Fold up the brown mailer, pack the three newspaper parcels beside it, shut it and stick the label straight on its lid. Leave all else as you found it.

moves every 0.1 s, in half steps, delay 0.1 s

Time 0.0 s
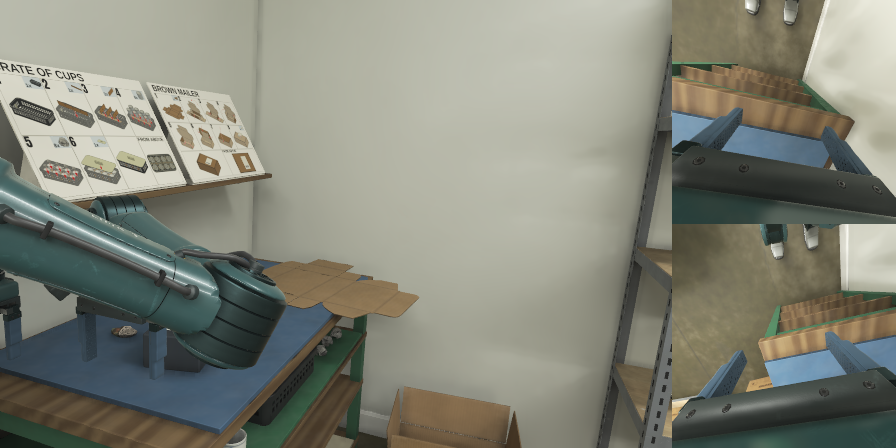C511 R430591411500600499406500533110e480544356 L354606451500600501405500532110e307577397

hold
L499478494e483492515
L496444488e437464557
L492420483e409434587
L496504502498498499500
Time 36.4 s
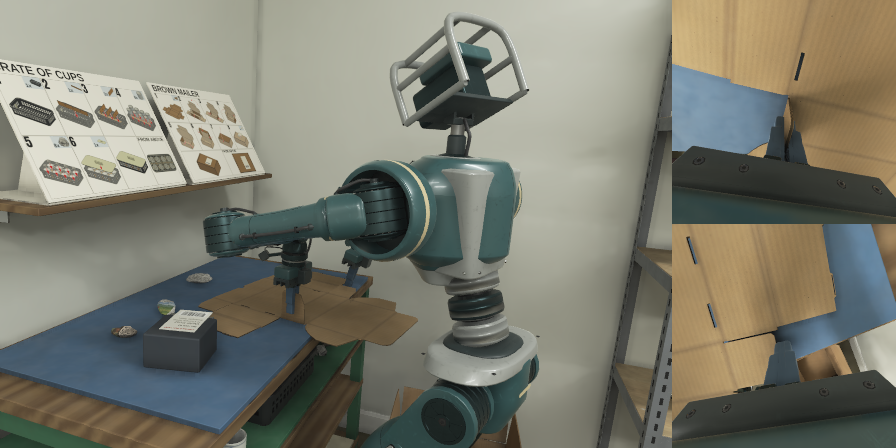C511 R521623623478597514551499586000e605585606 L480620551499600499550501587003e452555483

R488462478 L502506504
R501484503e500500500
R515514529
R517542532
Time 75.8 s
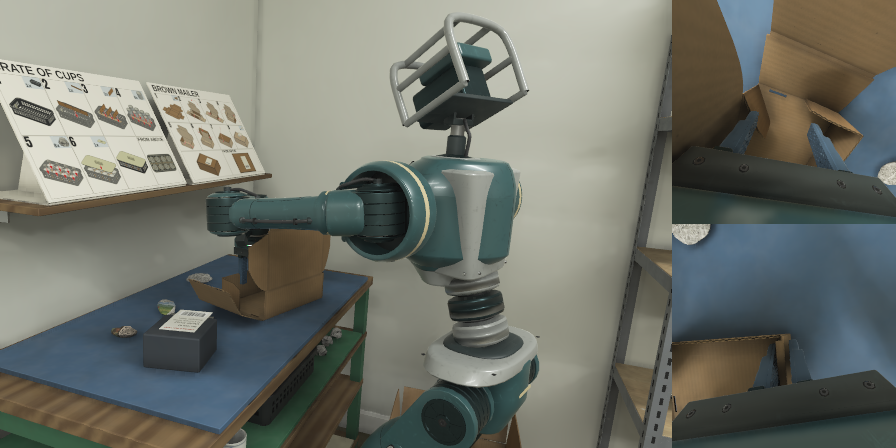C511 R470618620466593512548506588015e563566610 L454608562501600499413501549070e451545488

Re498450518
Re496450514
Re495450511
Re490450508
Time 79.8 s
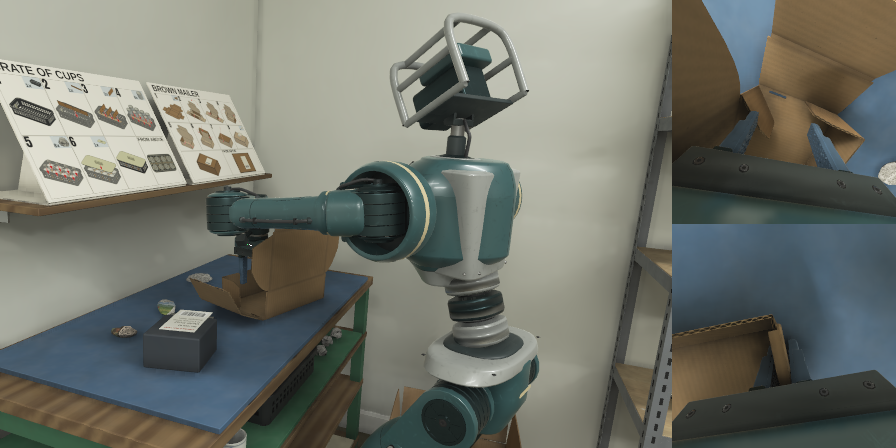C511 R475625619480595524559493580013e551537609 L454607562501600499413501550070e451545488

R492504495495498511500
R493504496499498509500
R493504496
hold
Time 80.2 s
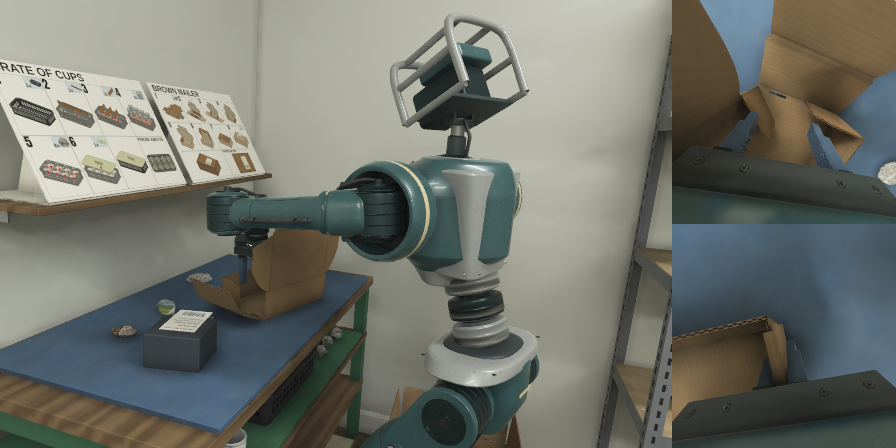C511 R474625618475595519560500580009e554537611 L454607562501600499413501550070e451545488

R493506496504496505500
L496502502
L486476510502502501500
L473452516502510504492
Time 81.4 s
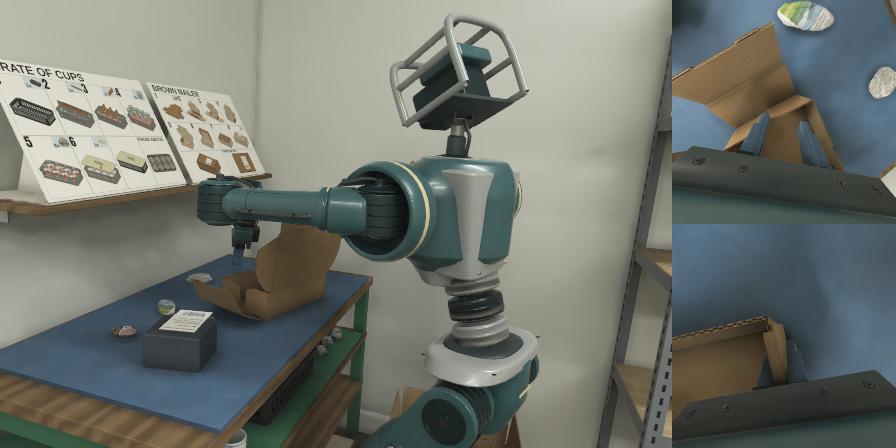C511 R474625618475595519559500581009e554537611 L439595563482597517494482598041e448538479

L471488498506580520500
L469488497507578519496
L465490485510566514500e492496445
L460496470515550507500
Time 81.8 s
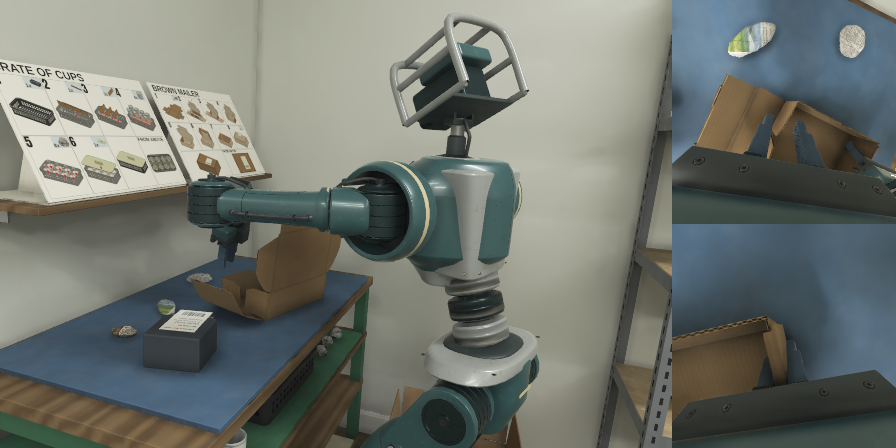C511 R474625618475595519559500581009e554537611 L433593562482594530543480588030e447538472

L449502446523530493500
L440510424531512482500
L433512412534502477500
L435518416532498475500
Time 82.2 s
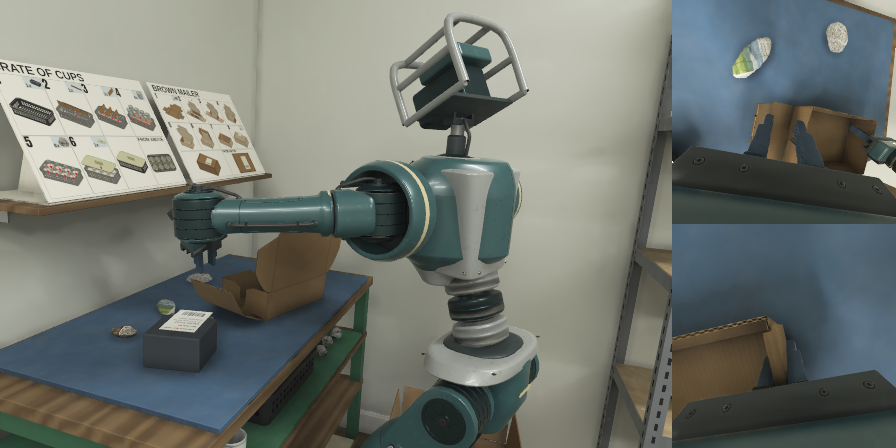C511 R474625618475595519559500581009e554537611 L420594547497585552555458572030e447543448

L449546435531500477500
L460572451527500479500
L478558472517500487500
hold
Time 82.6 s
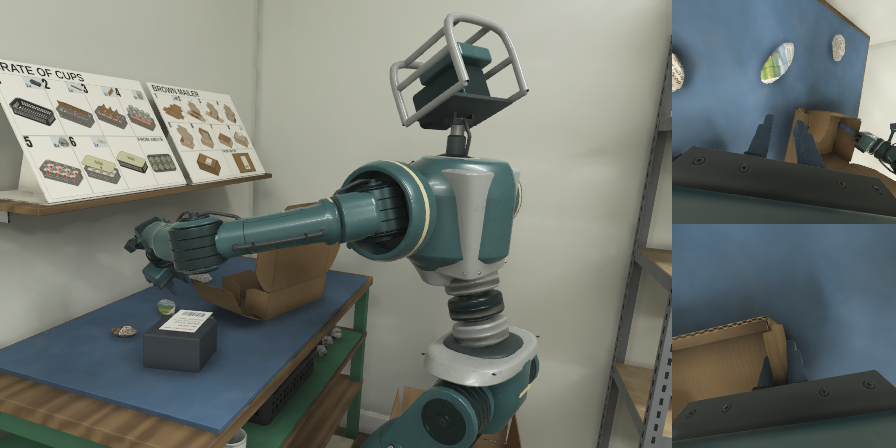C511 R474625618475595518559500581009e554537611 L412604536508575566548439563030e450549440

hold
L499500502
hold
hold
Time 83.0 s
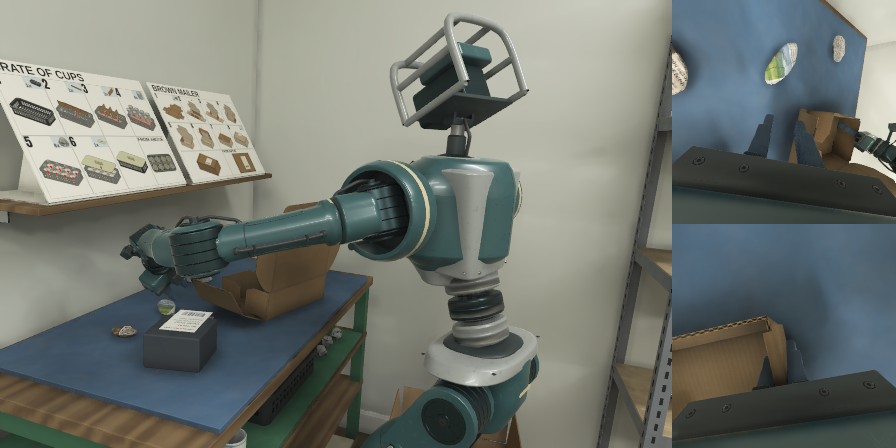C511 R474625618475595518559500581009e554537611 L411605536508574567548438562030e450551439

L518518516505500496500
L535532534510498492507
L544520547516498486500
L542494553522498483515
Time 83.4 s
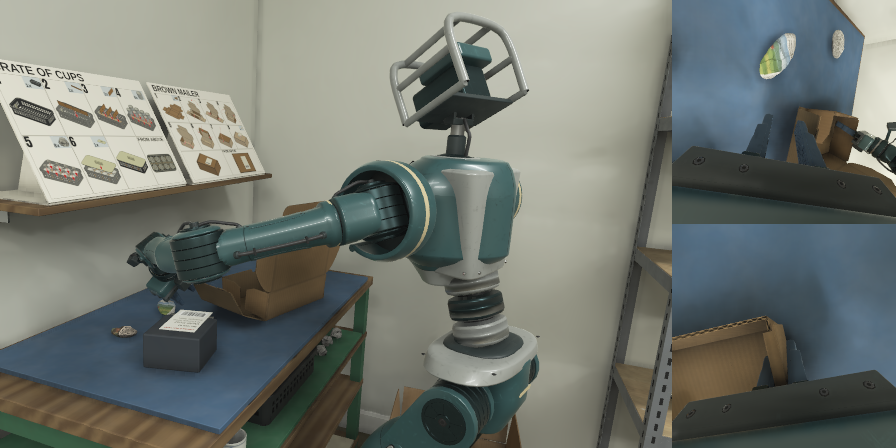C511 R474625618475595518559500581009e554537611 L416609540510570571545433560036e451553440

L543478556525500483500
L545474557521500485512
L543476558515500488500
L542484557509500494511
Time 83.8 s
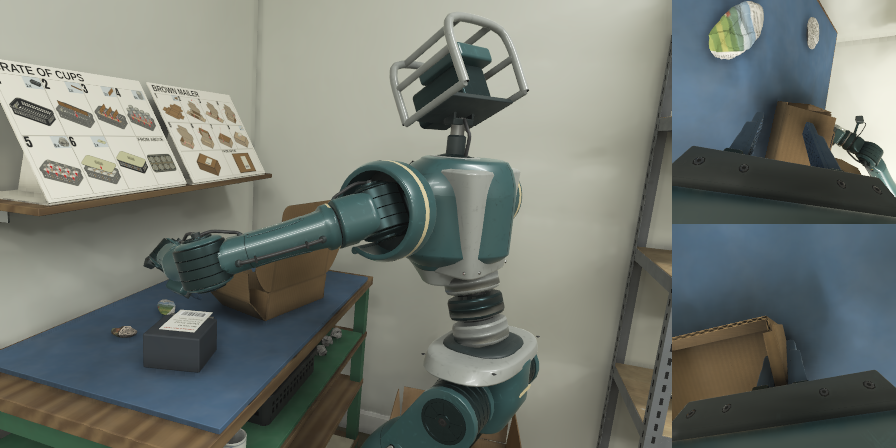C511 R474625618475595518559500581009e554537611 L426604553518556581535419547057e451559444

L542494557
L542502557e493498538
L541516555496500502500e491494544
L537526550489500507490
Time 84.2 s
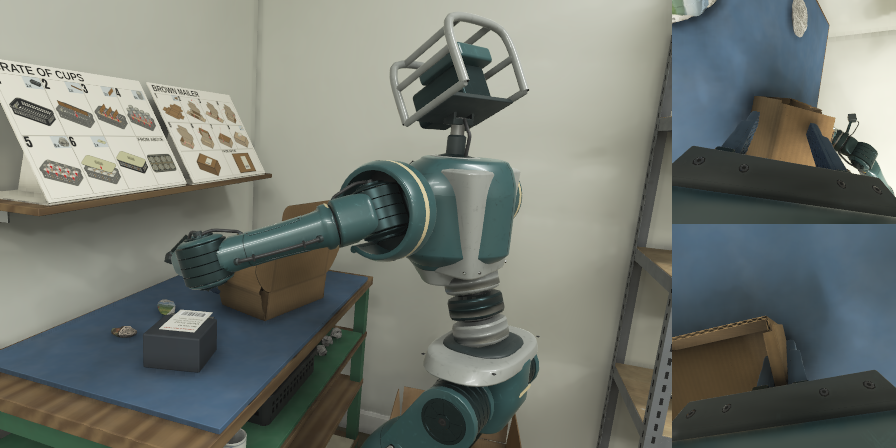C511 R474625618475595519559500581009e554537611 L435604566518555582535419547067e450559451

L526532533475502517500
L514530519465502525488
L506528506460500529500
L503528499459500531496
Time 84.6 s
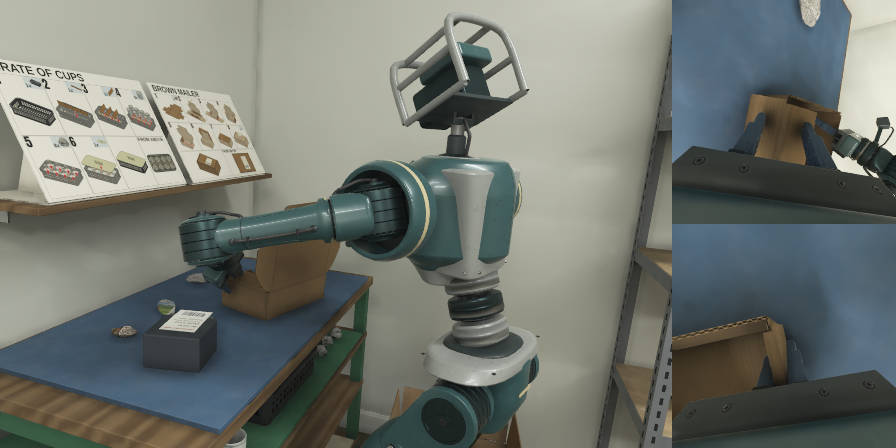C511 R474625618475595518559500581009e554537611 L439610571508573568547437562050e447550462

L499528497459500531500
L498530499457500530496
L498530499458500528500
L498530499460500529490
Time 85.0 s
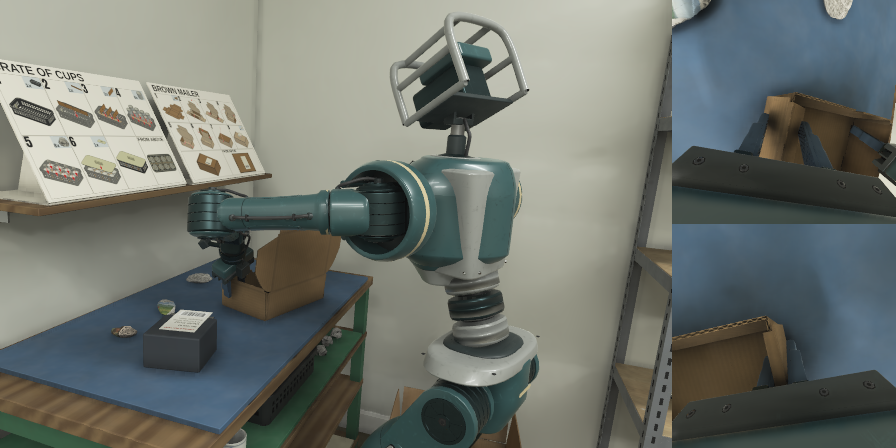C511 R474625618475595518559500581009e554537611 L439615570490589544557469576043e447542475

L497532498459500531500
L493536493463498529484
L490536486475498517500
L489534484490500505490
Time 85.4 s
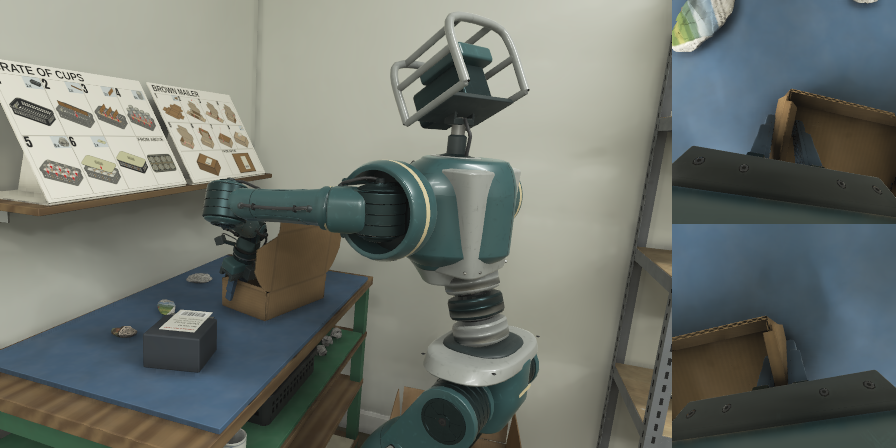C511 R474625618476595518559500581009e554538611 L438620570472594521560499580019e451540488

L491528487498500499494
L494520491499500497492
hold
L498516496500502500503
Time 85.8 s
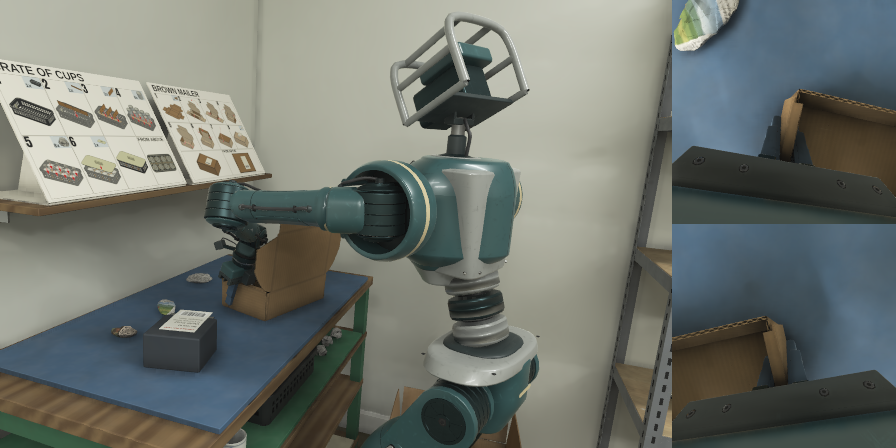C511 R474625617475595518559500581009e554538611 L437622568472594520560500580010e451542488

L496516495495500504500
L495514492491500506508
L493510493489500510500
L494512494489500510500
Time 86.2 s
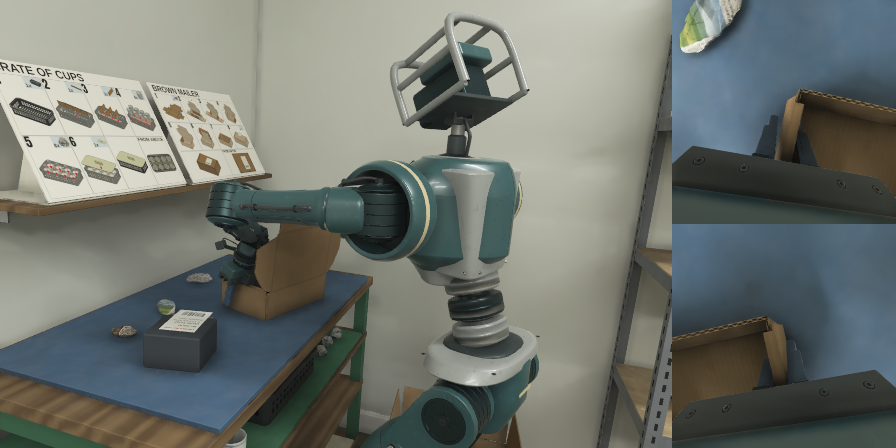C511 R474625617475595518559500581009e554538611 L437623568470594516560506580019e452541489

L494518494494500506500
L494524494
L494528491
L494532491
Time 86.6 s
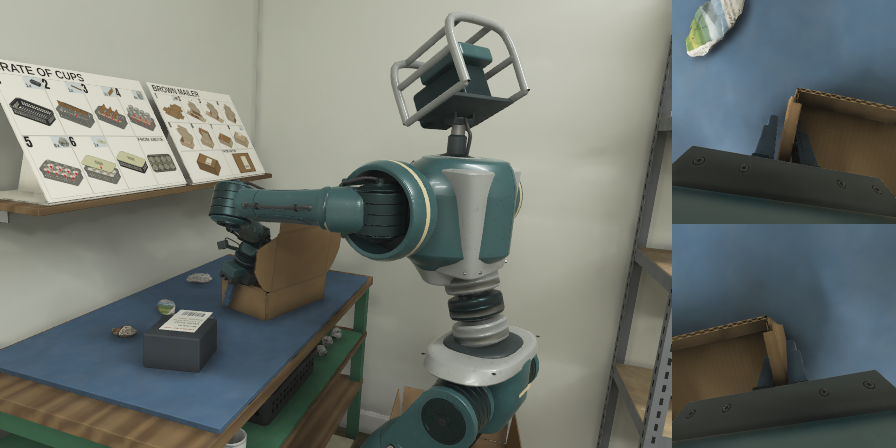C511 R474625617475595518559500581009e554538611 L437623567468594513560510579019e452541492

L494534494
L494536494
L494538494
hold
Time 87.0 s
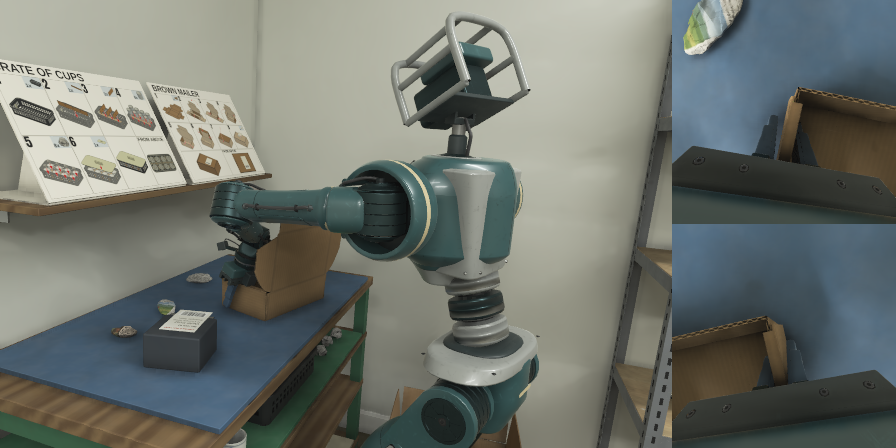C511 R474625617475595518559500581009e554538611 L437624567468594512560510579019e453542492

hold
L493534496
L495520497
L496506500501498506493
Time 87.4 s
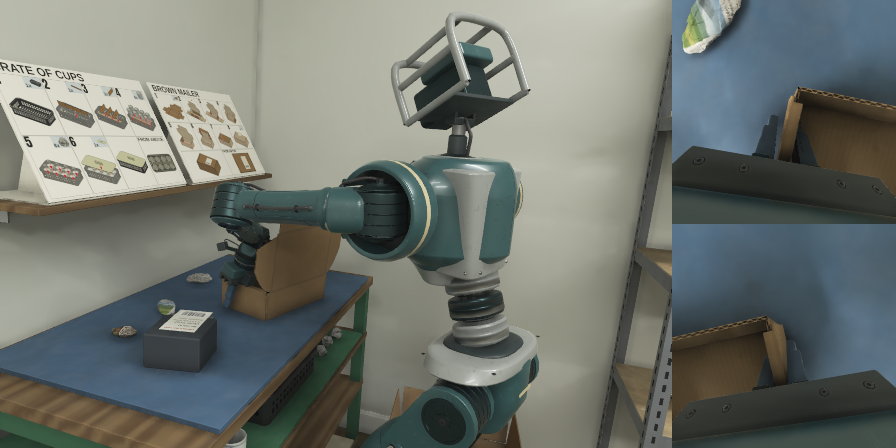C511 R474625617475595518559500581009e554538611 L437624567469594512560510579019e453542492

L497504501505498503500
L498504503512498500489
L496506502514500497500e492498483
L496506502513500499500
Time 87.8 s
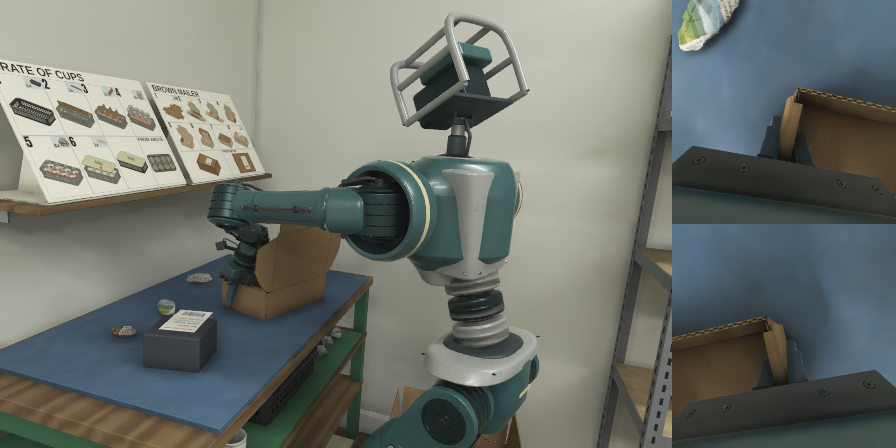C511 R474625617475595519559500581009e554537611 L437623568472595516560504580011e452542490

L494506501506500502500
hold
hold
R493502500504500505510 L496506500
R492502497504500505523
